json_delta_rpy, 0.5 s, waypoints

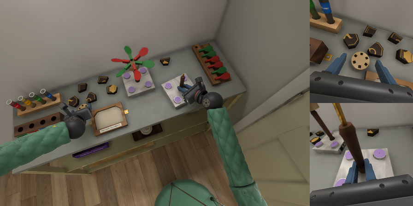R 718 54 917, 67 55 -50, 63 -77 0, 18. L 612 576 916, 68 28 -68, 38 -93 0, 79. Base. Camera 280 160 1696, 41 4 -91, -2 -100 -5

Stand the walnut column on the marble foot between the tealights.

{"right": {"position": {"x": 1.2, "y": 0.4, "z": -1.4}, "rotation": {"roll": -0.1, "pitch": 0.7, "yaw": 0.0}, "grip": 0.09}, "left": {"position": {"x": 2.1, "y": 0.3, "z": -1.6}, "rotation": {"roll": 0.0, "pitch": 0.1, "yaw": 0.0}}}
